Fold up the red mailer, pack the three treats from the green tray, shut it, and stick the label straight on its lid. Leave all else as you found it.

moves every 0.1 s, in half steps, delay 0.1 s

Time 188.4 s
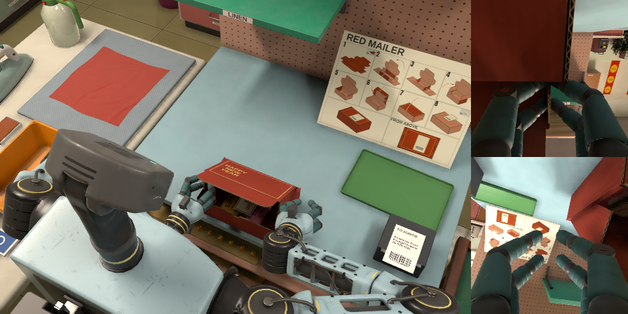C553 R532758405533556576406523524016t519484631i519516631m481516631r481484631e569703315 L471772437548504588412500548000t519506630i519493630m481493630r481506630e390731426

R503486505482476504500
R504484507482478504500
R503484505482476504500
R505482504478474502500
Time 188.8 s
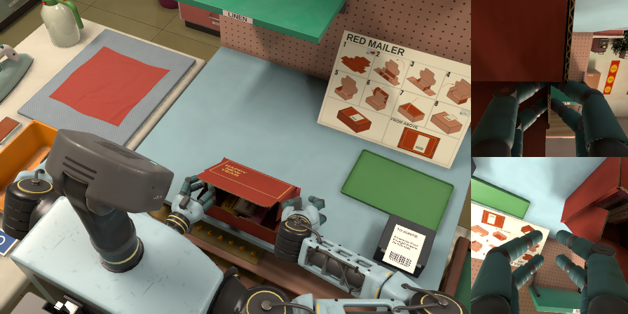C553 R533756406522565573403523509016t519484631i519516631m481516631r481484631e569698311 L471772437548504588412500548000t519506630i519493630m481493630r481506630e390731426

R504478502474470499500
R500470504470468497500
R496464505467466496500
R490460503467464496500
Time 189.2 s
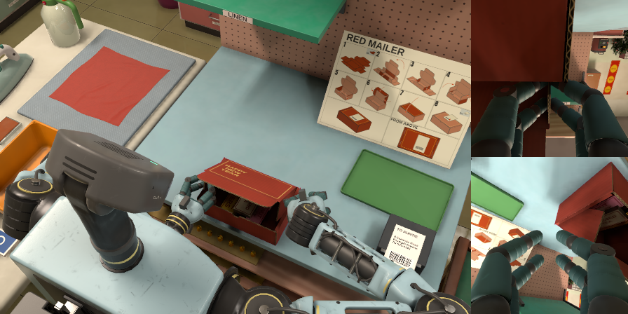C553 R533753406511575565403523490016t519484631i519516631m481516631r481484631e569693310 L471772437548504588412500548000t519506630i519493630m481493630r481506630e390731426

R484458505466462497500e500458528
R479458504466462497500
R474458507466462497500
R466458506467464496500
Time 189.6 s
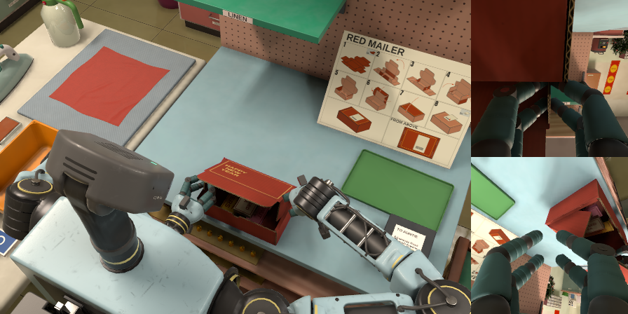C553 R531747407501586551408521466016t519484631i519516631m481516631r481484631e569687315 L471772437548504588412500548000t519506630i519493630m481493630r481506630e390731426

R463460508467464496500
R457464510467464496500
R452470510466462497500
R446476512466462497500
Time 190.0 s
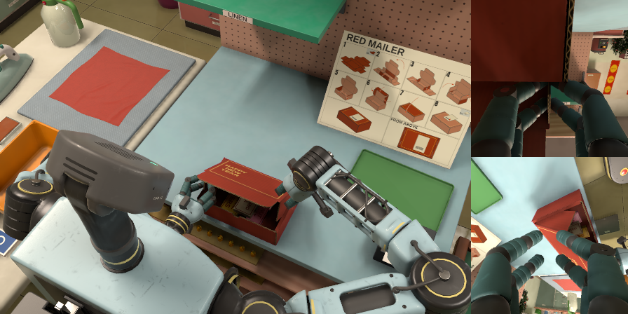C553 R525741408494594534418515445016t519484631i519516631m481516631r481484631e567682326 L471772437548504588412500548000t519506630i519493630m481493630r481506630e390731426

R442484512465464496500
R429490518466464495500
R409496523467464496500e442480617
R387498529467464496500e425484627
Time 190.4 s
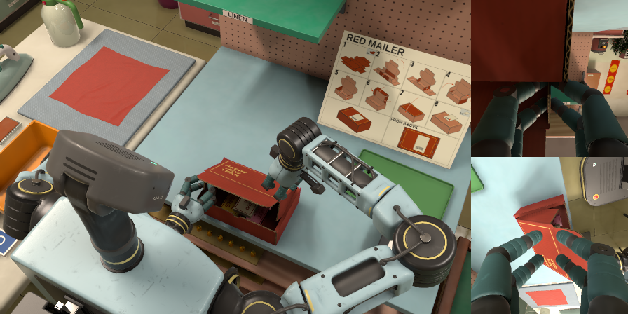C553 R515738410491599513432503427016t519484631i519516631m481516631r481484631e561678342 L471772437548504588412500548000t519506630i519493630m481493630r481506630e390731426

R370500532467466496500e408488630
R364502531472470496500e399498622
R369504528477474497500e397504604
R392516519486482499500e416512577
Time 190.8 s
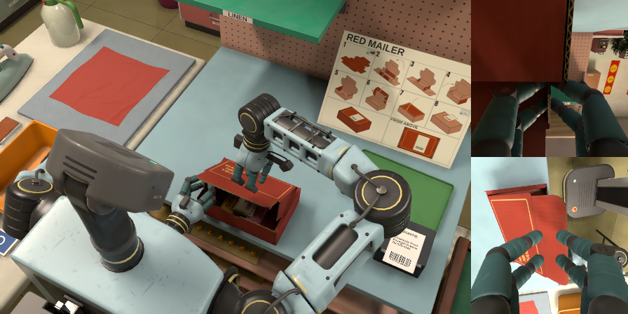C553 R495738415493600493447490416016t519484631i519516631m481516631r481484631e546677363 L471772437548504588412500548000t518506630i519493630m481493630r481506630e390731426

R424536509e445518548
R453552496503496498500
R471560480515498493500
R480560470525500487500
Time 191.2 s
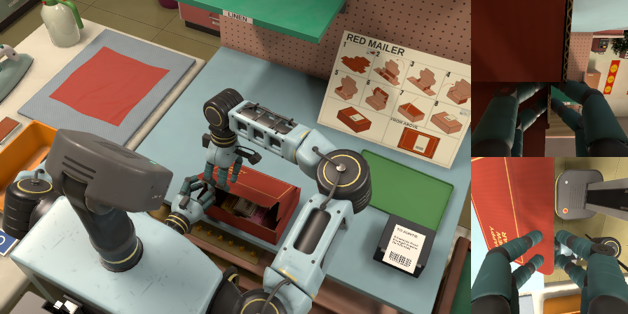C553 R482744417495599489452488413016t519484631i519516631m481516631r481484631e538679369 L470772437548503588412500548000t518506630i519493630m481493630r481506630e390731426

R484554470535500484500
R489548474541500480500r500499500
R491546482542500477500
R493544485544500476500
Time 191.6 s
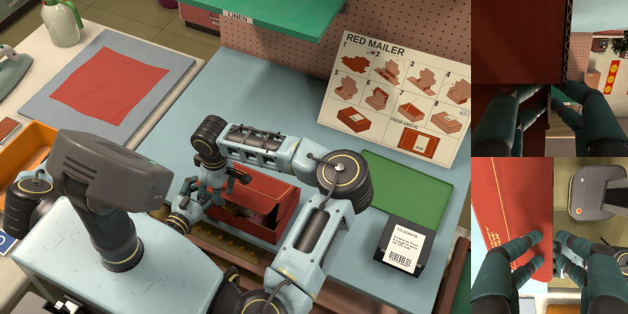C553 R480753413505600508452509413016t519484631i519516631m481516631r481485631e538677368 L470773437548503588412500548000t519506630i519493630m481493630r481506630e390731426

R495542489542500477500e469480514
R497534490540500478500r500498501
R499526494535500481500
R500514496523500488500
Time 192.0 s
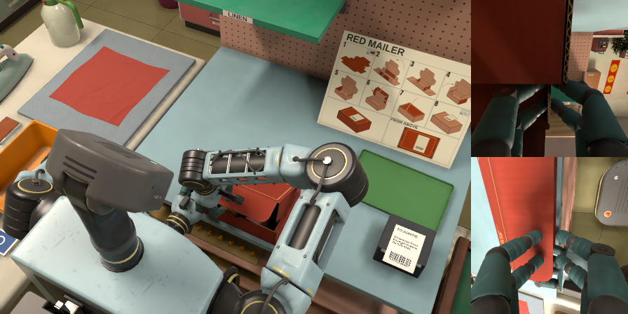C553 R479759412518593531455536418016t519483631i519516631m481516631r481484631e533674371 L470772438548503588412500548000t519506630i519493630m481493630r481506630e390731426

R501500497506500499500 Li500529480r500474483
R503488498488500507500
R505478501473500514500
R507474503465500519500
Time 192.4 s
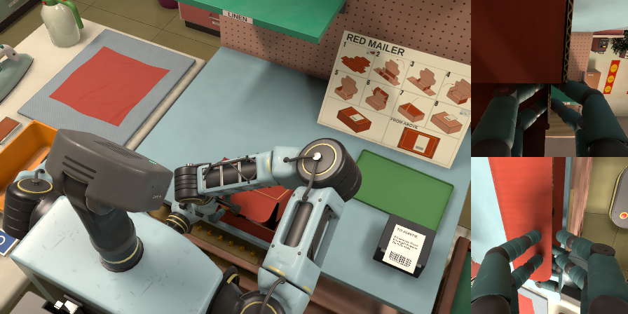C553 R479758412519592534456539419017t519483631i519516631m481516631r481483631e534674370 L470772438548503588412500548000t519506630i519493630m481493630r481506630e390731426

R506474506461500521500t500502499
R509478511465500519500
R509482515470500516500r500501500
R509488515478500513500
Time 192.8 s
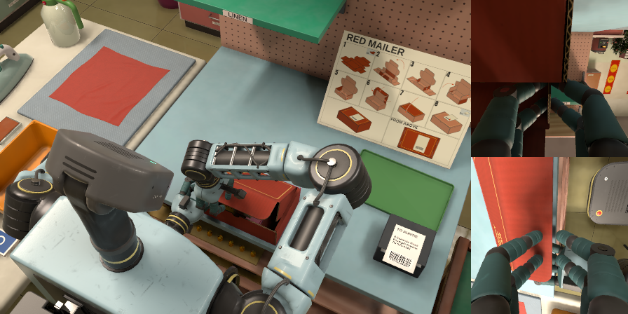C553 R480755413509598515453518414015t519485631i519516631m481516631r481484631e538676369 L470772438548503588412500548000t519506630i519493630m481493630r481506630e390731426

R506492510t500499500
R505496504t500499501
Rr500498501
hold
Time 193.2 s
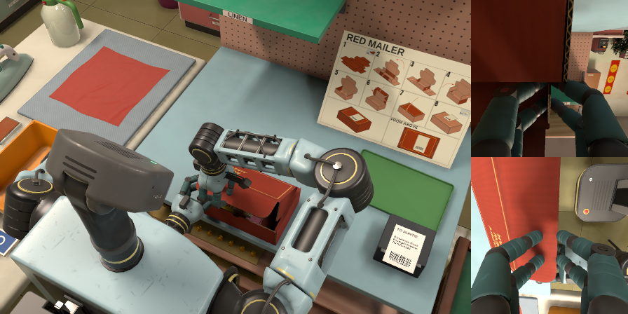C553 R480753415504600508452509413017t519484631i519517631m481517631r481485631e539678368 L470772438548503588412500548000t519506630i519493630m481493630r481506630e390731426

R502500499i500499500m500499500
Lt500486492i500523486m500521488r500480488
Lt500495498i500508496m500507497r500493497
Ri500498500 Lt500501500i500499500m500499500r500501500
Rm500498500 Lt500503500i500497500m500497500r500503500
Lt500505500i500495500m500495500r500505500
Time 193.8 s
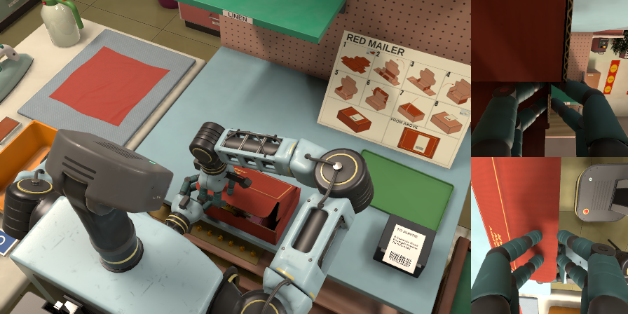C553 R480753415504600508452509413017t519484631i519517631m481517631r481484631e539678368 L470772438548504588412500548001t519509631i519491631m481491631r481508631e390731426

Lt500517500i500482500m500483500r500518500
Rr500499500 Lt500526500i500473500m500472500r500528500
Ri500498499 Lt500532501i500465500m500464500r500536500
Rm500498499 Lt500530500i500468500m500469500r500532500
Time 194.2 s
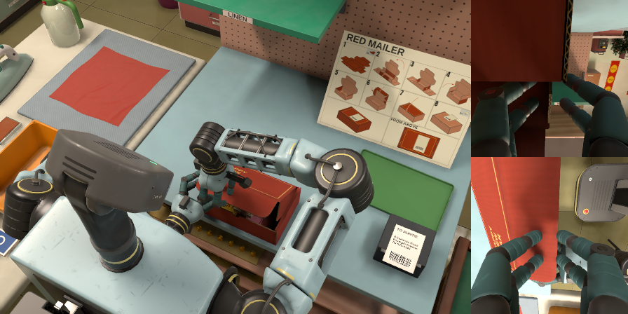C553 R481753415504600508452509413016t519484631i519516631m481516631r481483631e539678368 L470772438548504588412500548050t519534632i519468632m481467632r481533631e390731426

Ri500498499
Rr500500499
hold
Rr500501500 Lm500498500
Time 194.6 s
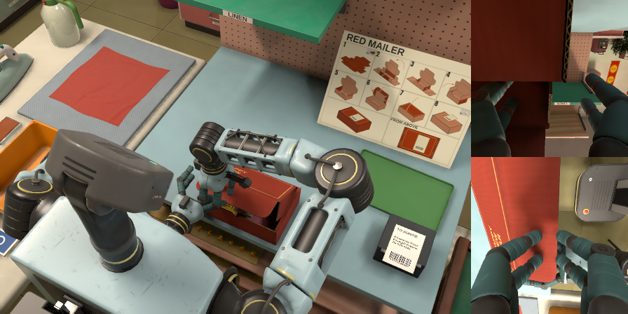C553 R481753415504600508452509413016t519484631i519516631m481516631r481483631e539678368 L470772438548504588412500548091t519553631i519446631m481447631r481553631e390731426

Rt500501499 Le475520482
L501498497e453540461
Le435554443
Le435556432
Le438554425
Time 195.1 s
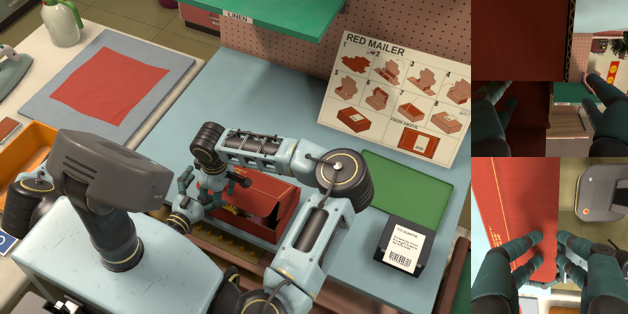C553 R481753415504600508452509413015t519485630i519516631m481516631r481484631e539678368 L471772437548504588412500548091t519554631i519446631m481446631r481554631e382738418

Rt500499501 Le446552418
Ri500498500 Le452550412
Le457548407
Le466546401
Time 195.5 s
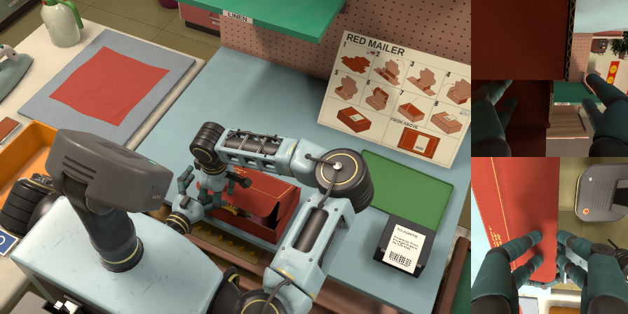C553 R481753415504600508452509413016t519484631i519516631m481516631r481484631e539677368 L471772437548504588412500548091t519554631i519446631m481446631r481554631e373746405

Rm500499500 Le473542394
L490498487e474530408
Rr500501499 L479498466
L455494460502494499500
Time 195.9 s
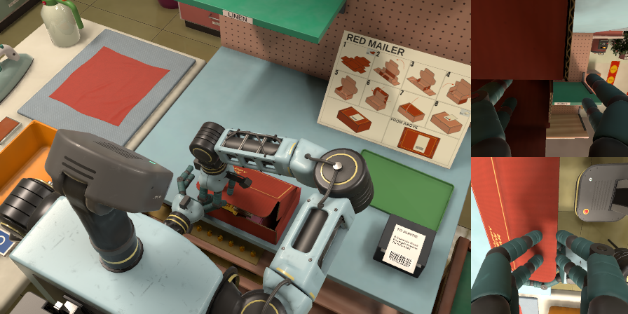C553 R481753415504600508452509413016t519484631i519516631m481516631r481484631e539678368 L470772437548504588412500548091t519554631i519446631m481446631r481554631e369752390

L427492472502484499500
Rt500500499i500499499 L412490502499484498500
Rr500499501 L411486535496490500500
L432486550490504499500
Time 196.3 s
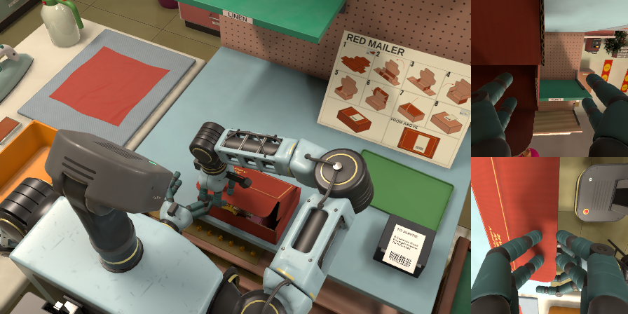C553 R481753415504600508452509413016t519484631i519516631m481516631r481485630e539678368 L459771433543504590410500543091t519554631i519446631m481446631r481554631e360748388

Ri500499500 L461488547483518499500
Rt500500501 L483490534476530498500
L495492526474536499500
Rm500501500 L501494521471538499500i500503500
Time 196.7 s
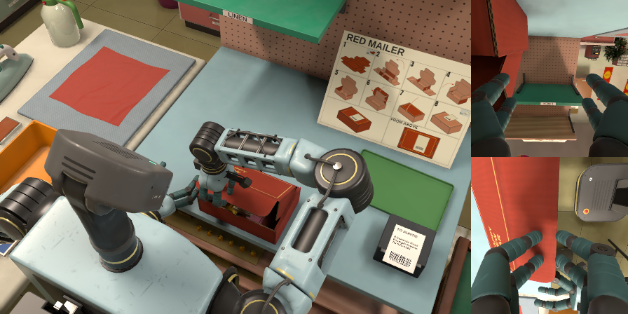C553 R480753415504600508452509413015t519484631i519516631m481516631r481484631e539678368 L452769441552513585414506552093t519554631i519444631m481446631r481554631e350736395

L504494518473538498500
L504496519471538499500i500501500
L506496517472540500500
Ri500500501r500499500 L504496519472540500500
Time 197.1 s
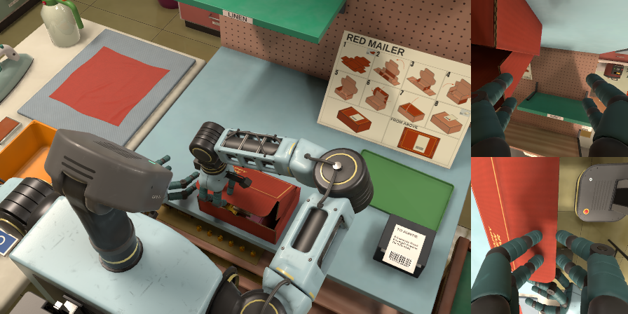C553 R480753415504600508452509413015t519484631i519516631m481516631r481484631e539678368 L453769444569524569427516567091t519554631i519446631m481446631r481554631e345724402

Ri500500501 L505496520473540498500
Ri500500499 L506496522473538498500
Rt500500499i500500499 L509496523473540498500
L513496525474540499500
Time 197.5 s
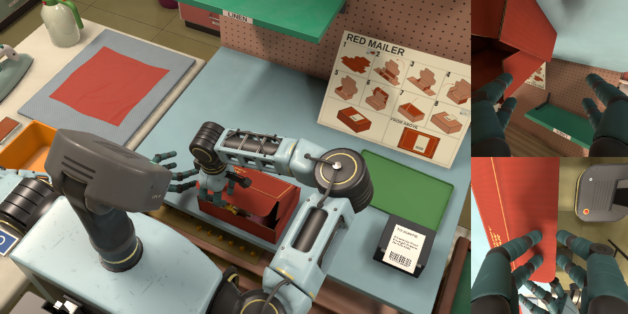C553 R480753415504600508452509413016t519484631i519516631m481516631r481483631e539678368 L454769447582533547444528578091t519554631i519446631m481446631r481554631e343716405

Rr500501500 L515498528472540500500
L517500532472540500500
Rt500500501 L520502537471538499500e537554510
L524500539473538498500e552562520
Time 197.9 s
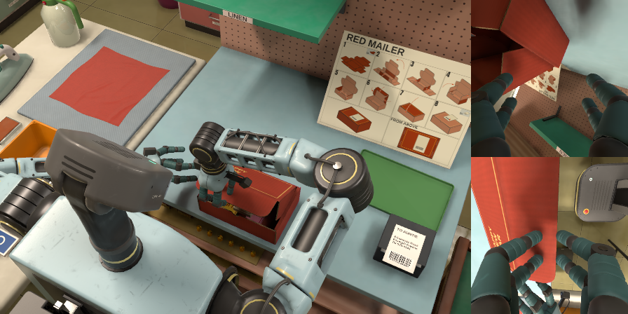C553 R481753415504600508452509413016t519484630i519516631m481516631r481483631e539678368 L457769452590538522462541583091t519554631i519446631m481446631r481554631e346720406

L529500541473540498500
L534500540474540499500
L539502542474540499500
L542502542474540499500
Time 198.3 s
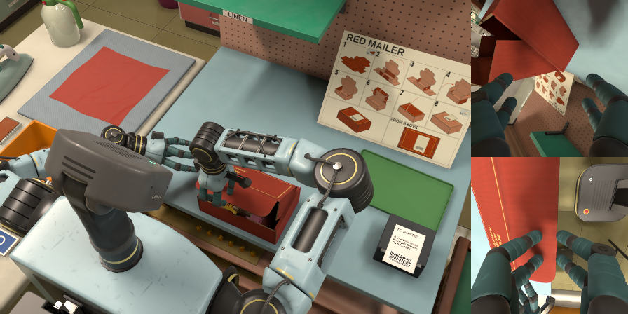C553 R480753415504600508452509413016t519484631i519516631m481516631r481484631e539678368 L462769459593538496481554582091t519554631i519446631m481446631r481554631e358730412

L545502540472540500500
Rr500501499 L555502532472538500500
L568502524473536502500
Rt500500499 L583500501479528501500
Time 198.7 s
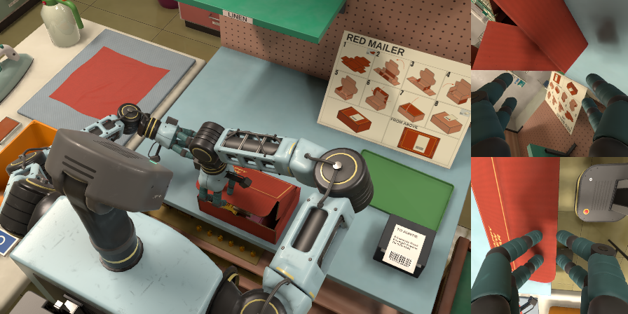C553 R481753415504600508452509413016t519484631i519516631m481516631r481484631e539678368 L469770465589534470500567575091t519554631i519446631m481446631r481554631e380733422

Rr500499500 L594498473488518503500
R500504496505500497500 L584498458492506502500
R498510492512500493500m500499500 L561496458493500504500
R497520490522500487500t500500501r500499501e489486505 L533496470493500504500
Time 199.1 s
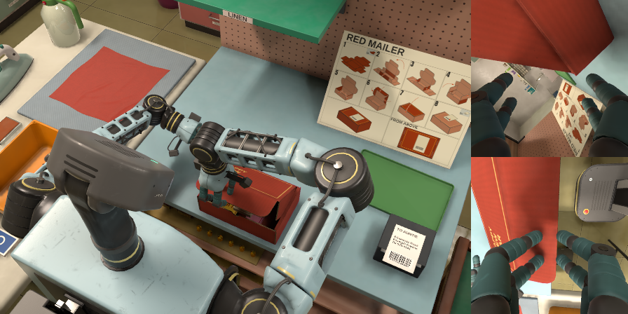C553 R481754415505599509452510413016t519484630i519516631m481517631r481484630e538677368 L484770462585532458507573568091t519554631i519446631m481446631r481554631e393733425

R495526489532500483500e481480507
R497530490539500479500i500499501
R498532492540500478500 L501500495
R499532494540500478500
